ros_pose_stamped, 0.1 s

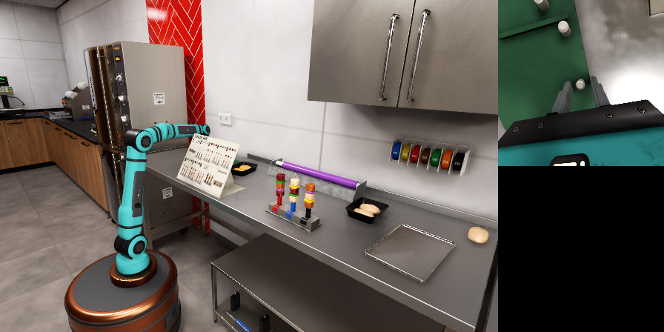R 685 235 26, 6 -30 -95, -98 -20 0, 34. Base. Camera -128 -1509 602, 52 79 -31, 84 -55 1
pose: {position: {x: 0.6855, y: 0.2355, z: 0.0260}, orientation: {x: 0.764, y: -0.626, z: 0.122, w: 0.099}}
gripper: {position: 0.0344}
base: {forward: 0.0000, left: 0.0000, turn_left: 0.000}

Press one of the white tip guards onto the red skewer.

pose: {position: {x: 0.6855, y: 0.2352, z: 0.0262}, orientation: {x: 0.764, y: -0.626, z: 0.121, w: 0.099}}
gripper: {position: 0.0004}
base: {forward: 0.0000, left: 0.0001, turn_left: 0.000}
